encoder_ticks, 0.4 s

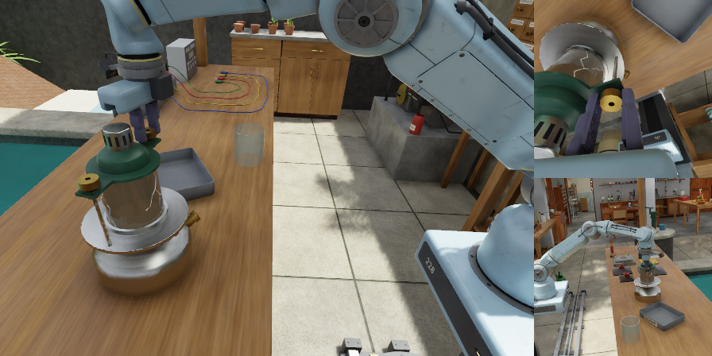R joints -2 53 -36 55 0 94 143, 703 -140 236, 0 -1 -100, -32 -95 0, 25. Torso joints 577. Base. Camera 504 343 460, -1 -84 -55, -100 -2 5
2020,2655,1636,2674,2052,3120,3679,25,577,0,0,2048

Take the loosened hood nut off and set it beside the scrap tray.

2062,2649,1739,2647,1977,3112,3325,15,577,0,0,2048
